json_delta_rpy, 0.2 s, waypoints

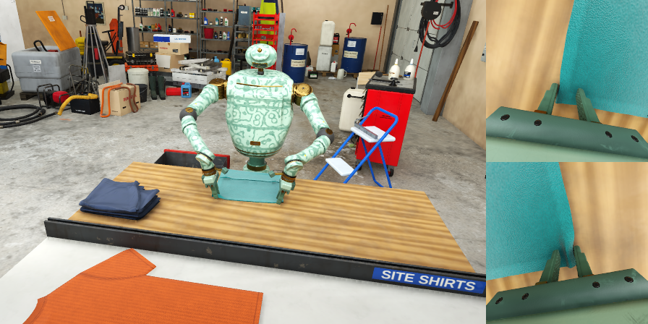R 539 -137 836, -7 25 -97, 100 3 -6, 27. L 521 171 836, -4 -26 -96, -100 -7 6, 36. Base. Camera 2055 210 1697, -91 -13 -40, -16 99 3

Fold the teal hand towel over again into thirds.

{"right": {"position": {"x": 0.4, "y": 0.1, "z": -2.5}, "rotation": {"roll": 0.0, "pitch": -0.1, "yaw": 0.0}, "grip": 0.33}, "left": {"position": {"x": 0.6, "y": 0.3, "z": -1.8}, "rotation": {"roll": 0.0, "pitch": -0.3, "yaw": 0.0}}}
